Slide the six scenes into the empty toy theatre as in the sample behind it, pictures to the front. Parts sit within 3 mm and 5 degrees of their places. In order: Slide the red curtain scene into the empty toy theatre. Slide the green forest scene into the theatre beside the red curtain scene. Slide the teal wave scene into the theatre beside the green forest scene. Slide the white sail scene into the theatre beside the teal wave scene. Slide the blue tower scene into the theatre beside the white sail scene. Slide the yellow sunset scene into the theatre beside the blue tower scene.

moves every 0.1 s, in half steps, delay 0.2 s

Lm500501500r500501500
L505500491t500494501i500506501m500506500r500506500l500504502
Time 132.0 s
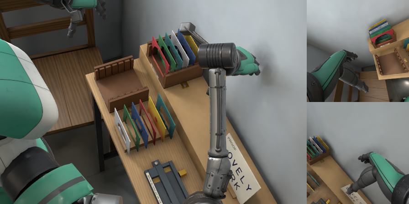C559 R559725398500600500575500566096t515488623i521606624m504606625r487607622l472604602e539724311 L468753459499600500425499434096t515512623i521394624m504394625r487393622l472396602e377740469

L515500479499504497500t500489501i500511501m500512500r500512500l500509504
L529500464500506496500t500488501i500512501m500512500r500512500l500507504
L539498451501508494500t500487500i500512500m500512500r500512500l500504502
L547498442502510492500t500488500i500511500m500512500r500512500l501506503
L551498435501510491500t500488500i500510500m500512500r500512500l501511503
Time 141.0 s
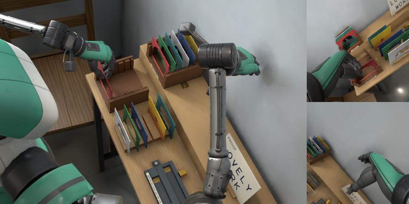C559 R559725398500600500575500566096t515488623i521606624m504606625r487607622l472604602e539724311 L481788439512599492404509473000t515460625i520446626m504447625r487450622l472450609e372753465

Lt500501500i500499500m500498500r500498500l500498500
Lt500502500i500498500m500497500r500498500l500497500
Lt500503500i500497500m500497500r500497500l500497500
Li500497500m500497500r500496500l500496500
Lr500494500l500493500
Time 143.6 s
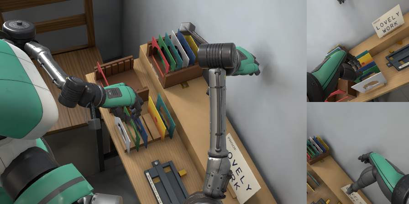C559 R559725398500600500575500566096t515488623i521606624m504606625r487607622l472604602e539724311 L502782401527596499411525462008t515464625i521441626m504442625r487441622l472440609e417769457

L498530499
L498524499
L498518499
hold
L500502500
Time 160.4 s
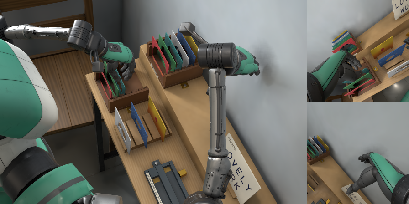C559 R559725398500600500575500566096t515488623i521606624m504606625r487607622l472604602e539724311 L494781431504599490406500467008t515465624i521441626m504442626r488442621l472440609e398770461

L503502399498494499500
L502504401500494500500
L501504414
L501502430500498500500e550504476
L499500455
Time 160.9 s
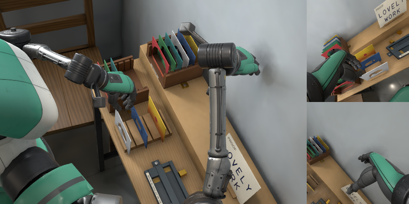C559 R559725398500600500575500566096t515488623i521606624m504606625r487607622l472604602e539724311 L495782406505599490408500461008t515465624i521441626m504442626r488442621l472440609e414775454

hold
L500500496
hold
hold
hold
L500512500
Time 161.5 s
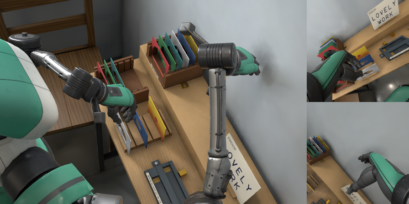C559 R559725398500600500575500566096t515488623i521606624m504606625r487607622l472604602e539724311 L496782398505599490408500461008t515465624i521441626m504442626r488442621l472440609e422776450

L502524501
L502530501
L500528500
L500524500
L498518499
L498510499
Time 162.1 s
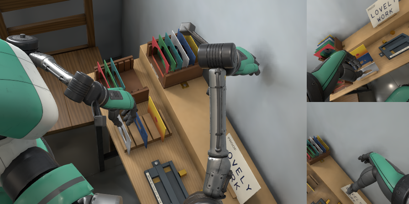C559 R559725398500600500575500566096t515488623i521606624m504606625r487607622l472604602e539724311 L496787398505599490408500461008t515465624i521441626m504442626r488442621l472440609e419777450

hold
hold
Lt500498500i500504499m500504499r500502500l500502500
Lt500495500i500506499m500506499r500504500l500504500
Lr500504500l501504500
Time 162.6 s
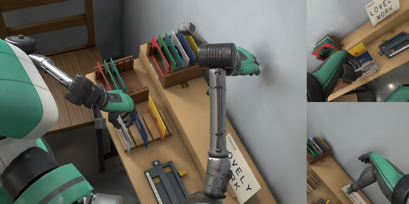C559 R559725398500600500575500566096t515488623i521606624m504606625r487607622l472604602e539724311 L496790398505599490408500461008t515465624i521441626m504442626r488442621l472440609e417778450

Lt500496500i500504500m500504500r500504500l501505500
Lt500499499i499500500m499500500r500506500l500506500
Lt500496498i499501499m500500499
Lr500501500
Lt500494499i500501500m500501500r500501499l500502500
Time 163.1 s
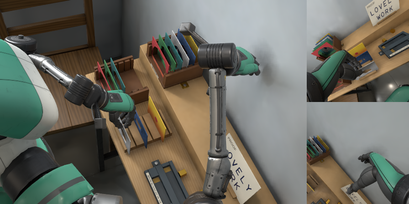C559 R559725398500600500575500566096t515488623i521606624m504606625r487607622l472604602e539724311 L496790398505599490408500461000t515462624i521447625m504447625r487448622l472448609e418778450

hold
Li500502500
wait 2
L500476500t501496498r501501500
L500448500t500496499
L498416503t500497499i500501499e542466504
L495402509e544434524
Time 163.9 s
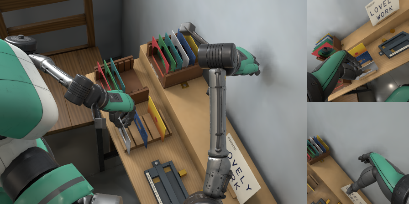C559 R559725398500600500575500566096t515488623i521606624m504606625r487607622l472604602e539724311 L496789398505599490408500461000t515461625i521447625m504447625r487448622l472450609e418778450

L485398528e519406549
L479408553e481396566
L479438584500502500500e434410570
L486468604499506497500e404448556
L497492616499508497500e399484539
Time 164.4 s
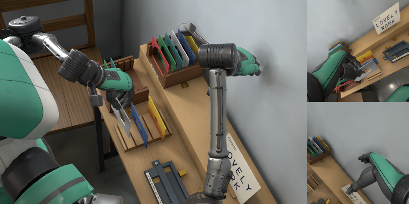C559 R559725398500600501575500566096t515488623i521606624m504606625r487607622l472604602e539724311 L494766404505599490408501461000t515461624i521446625m504447625r488448622l472450609e423761458

L506500616500510496500
L515502613502508497500e431510509
L515502605503508495500e449510504
L514502588
L509504566501502498500
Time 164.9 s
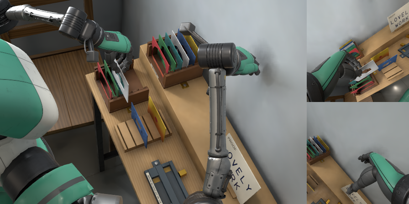C559 R559725398500600500575500566096t515488623i521606624m504606625r487607622l472604602e539724311 L493763431507599490406503467000t515461624i521446625m504447625r488448622l472450609e402755467

L506500536
hold
hold
hold
hold
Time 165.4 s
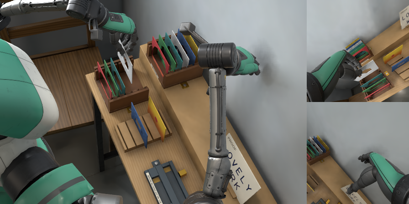C559 R559725398500600500575500566096t515488623i521606624m504606625r487607622l472604602e539724311 L496763445508599490405505470000t515461624i521446625m504447625r488448622l472450609e397755468

L500500500
hold
hold
L501518498502500501500
L503536499504498505500
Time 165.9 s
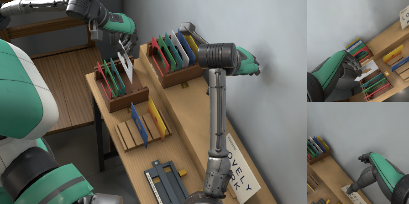C559 R559725398500600500575500566096t515488623i521606624m504606625r487607622l472604602e539724311 L496763445508599490405505469000t515461624i521446625m504447625r488448622l472450609e397755468

L502548501
L502546501
L499540502
L498530499
L498522499
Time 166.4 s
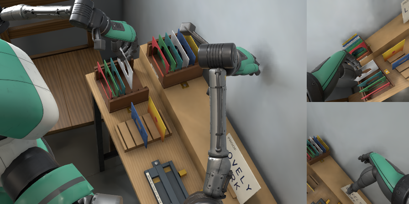C559 R559725398500600500575500566096t515488623i521606624m504606625r487607622l472604602e539724311 L496772445506600492405503469000t515461624i521446625m504447625r488448622l472450609e396758467

L500520500
hold
hold
hold
L498500499
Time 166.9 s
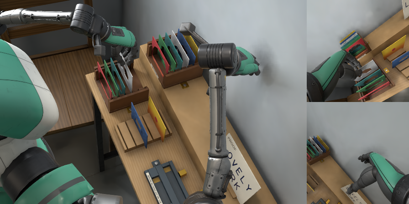C559 R559725398500600500575500566096t515488623i521606624m504606625r487607622l472604602e539724311 L496777445506600492405503469000t515461624i521446625m504447625r488448622l472450609e394760466

hold
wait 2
L500514500t500496499i500502499m500501499
L500530500499500502500i500503499
L500542500498500503500
L500544500498500503500
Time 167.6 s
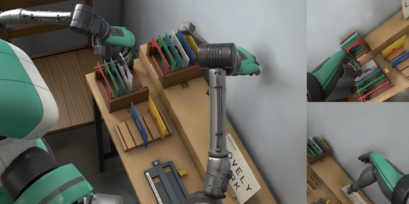C559 R559725398500600500575500566096t515488623i521606624m504606625r487607622l472604602e539724311 L496778445506600492405503469000t515461624i521446625m504447625r488448622l472450609e393761466

L501538498498500503500
L498530499t500497499i500502500
L500516500t500499500i500501500
L500508500t500501500i500499500m500499500r500499500l500499500
L502502501t500501500m500498500r500498500l500498500
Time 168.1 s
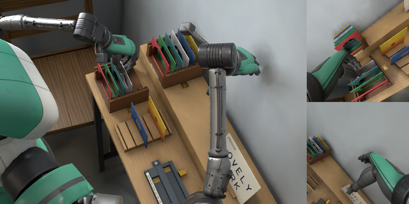C559 R559725398500600500575500566096t515488623i521606624m504606625r487607622l472604602e539724311 L496788445503599490405500469000t515461624i521446625m504447625r488448622l472450609e392764464

L503500499t500502500i500498500m500497500r500497500l500497500
Lt500503500i500497500m500497500r500497500l500497500
Lm500497500r500497500l500497500
L499500502r500495500l500492500
Li500499500
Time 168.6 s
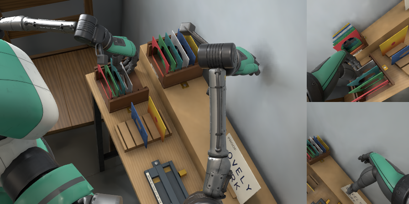C559 R559725398500600500575500566096t515488623i521606624m504606625r487607622l472604602e539724311 L496789445503599491405500469004t515464625i521444625m504444625r488446622l472447609e392764464

Lm500499501r500498500
L501486494i500499500
L506464487
L514452462500498500500
L525462429500496500500
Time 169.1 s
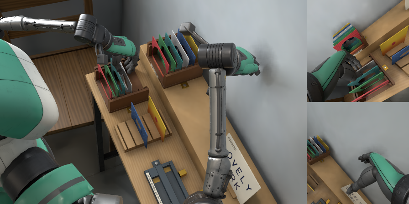C559 R559725398500600500575500566096t515488623i521606624m504606625r487607622l472604602e539724311 L496789445503600491405500469008t515465625i521442625m504442625r488441622l472440609e392764464

L531480399500494500500e578506487
L531494388500494500500e584510478
L529500387498492499500e585512472
L528504386497492501500
L525502398498494499500
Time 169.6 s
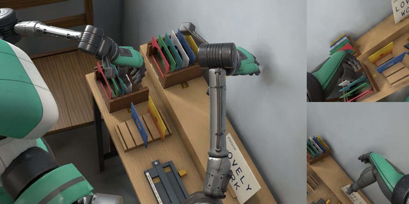C559 R559725398500600500575500566096t515488623i521606624m504606625r487607622l472604602e539724311 L502781427504600491406500465009t515465625i521442625m504442626r488441622l472439609e408764462

L521502416
L512502446500498500500
L504500474
hold
hold
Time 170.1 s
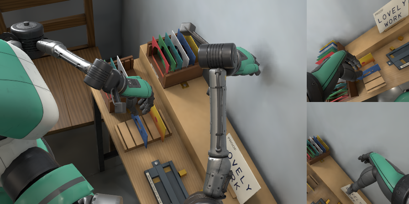C559 R559725398500600500575500566096t515488623i521606624m504606625r487607622l472604602e539724311 L508782404504599490408500461009t515465625i521442625m504442626r488441622l472439609e425767454

hold
L500500500
hold
hold
L500512500
L500524500
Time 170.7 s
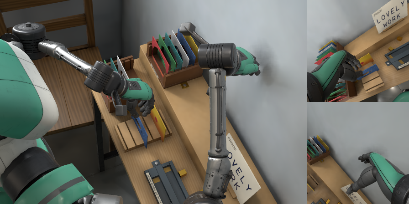C559 R559725398500600500575500566096t515488623i521606624m504606625r487607622l472604602e539724311 L508782403504599490408500461009t515465625i521442625m504442626r488441622l472439609e426767454

L499532502
L500528500
L502524501
L503516502
L503510502
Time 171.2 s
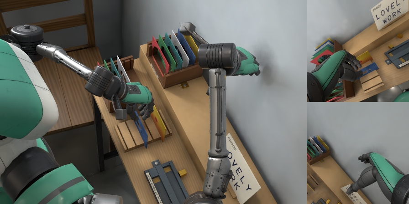C559 R559725398500600500575500566096t515488623i521606624m504606625r487607622l472604602e539724311 L508788404504599490408500461009t515465625i521442625m504442626r488441622l472439609e424770453

hold
hold
Lt500496500i500502500m500503500r500503500l500502500
Lt500494500i500504500m500506500r500505500l500505500
Lt500494500i500505500r500505500
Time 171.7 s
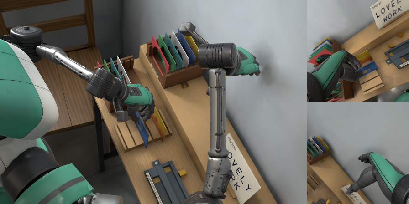C559 R559725398500600500575500566096t515488623i521606624m504606625r487607622l472604602e539724311 L509790404504599490408500461008t515465625i521442625m504442626r488441622l472439609e423771453

Lt500495500i500505500m500505500r500505500l501505500
Lt500497499i500502500m500502499r500505500l501505500
Lt501493497i500501499r500505500l500505500
Lr500502499
Lr500502499
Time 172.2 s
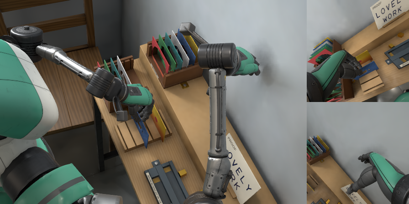C559 R559725398500600500575500566096t515488623i521606624m504606625r487607622l472604602e539724311 L509790404504599490408500461000t515461625i521447626m504447626r488448623l473447609e423771453

Lr500503499
Lr500503499
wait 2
L500476500t500494499
L498450499t500495499i499500500
L497420501e525466506
L496406507e528456508
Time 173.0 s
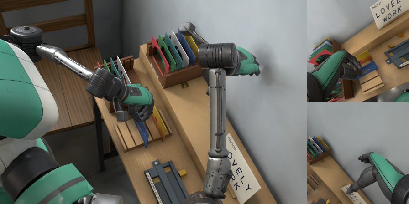C559 R559725398500600500575500566096t515488623i521606624m504606625r487607622l472604602e539724311 L509789404504599490408500461000t515461625i521446625m504447626r487448623l472450609e424770453

L490398524e517454515
L482408545498500499500t500496499e496462521
L474436573499504497500
L473464594501506498500
L476488607502508497500t500497499
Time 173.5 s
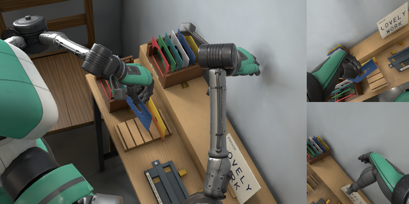C559 R559725398500600500575500566096t515488623i521606624m504606625r487607622l472604602e539724311 L507767408505599490408500461000t515460625i521445626m504447625r487450622l472450609e428761456

L483498609502508497500
L488504608502508497500
L491502600502508497500
L493502585502506497500
L495502562
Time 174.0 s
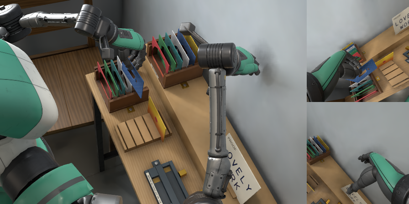C559 R559725398500600500575500566096t515488623i521606624m504606625r487607622l472604602e539724311 L502763434507599490406503467000t515460625i521445626m504447625r487450622l472450609e410760464

L498502534
L500500512
hold
hold
hold
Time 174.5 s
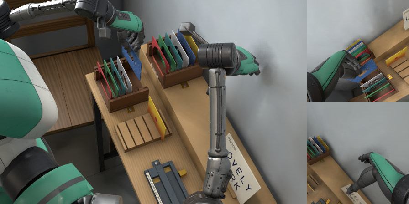C559 R559725398500600500575500566096t515488623i521606624m504606625r487607622l472604602e539724311 L501763447508599491405505470000t515460625i521445626m504447625r487450622l472450609e403760465

hold
hold
L499518502497510498500
L499536502494518499500
L498550503496516500500
L499546502
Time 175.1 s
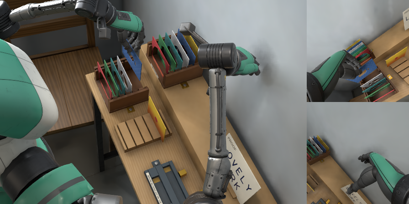C559 R559725398500600500575500566096t515488623i521606624m504606625r487607622l472604602e539724311 L501764447508599490404505471000t515460625i521445626m504447625r487450622l472450609e403760465

L498538499
L499528497
L498522499
L500520500
L500514500
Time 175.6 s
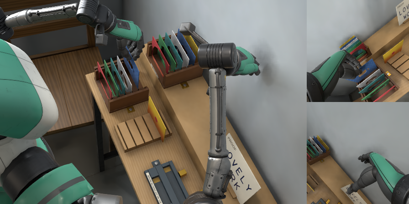C559 R559725398500600500575500566096t515488623i521606624m504606625r487607622l472604602e539724311 L501775447508599488403505478000t515460625i521445626m504447625r487450622l472450609e398765464

hold
hold
hold
hold
L498514499499500502500t500495498i500503499
L498528499498500503500i500504499
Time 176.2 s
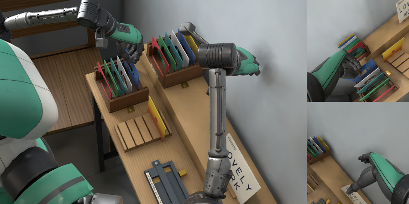C559 R559725398500600500575500566096t515488623i521606624m504606625r487607622l472604602e539724311 L501778447508599488403505478000t515460625i521445626m504447625r487450622l472450609e397766463

L498542499r500501499
L500542500500500504500
L500538500500500504500
L501528498498500503500t500496499i500502499
L500518500t500499500i500501500
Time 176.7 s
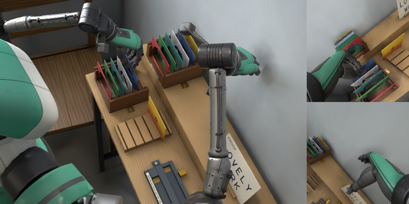C559 R559725398500600500575500566096t515488623i521606624m504606625r487607622l472604602e539724311 L500785447505599487402502478000t515460624i521445626m504447625r487450621l472450609e396768462

L500508500t500501500i500499500m500499500r500499500l500499500
L500502500t500501500i500499500m500498500r500498500l500498500
L502500501t500502500i500498500m500497500r500497500l500497500
Lt500503500i500497500m500497500r500497500l500497500
Lt500503500m500496500r500496500l500496500
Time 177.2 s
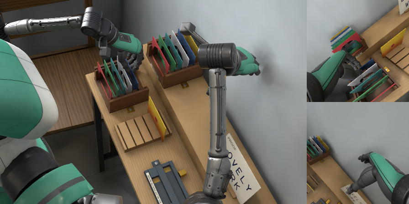C559 R559725398500600500575500566096t515488623i521606624m504606625r487607622l472604602e539724311 L500789447504599486402500478001t515461625i521444626m504446625r487450621l472449609e396769462

Li500499500r500494500l500494500
Ll500494500
hold
hold
L504476490e512488507
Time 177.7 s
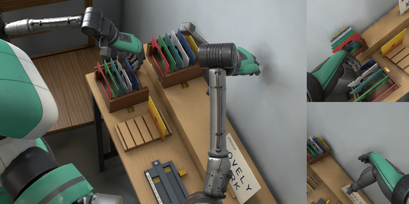C559 R559725398500600500575500566096t515488623i521606624m504606625r487607622l472604602e539724311 L501789447504599486402500478008t515464625i521441626m504441625r487442621l472441609e396769461

L509456477
L526454446502494501500
L541472417502488501500
L553488399503486502500
L555498395503484502500
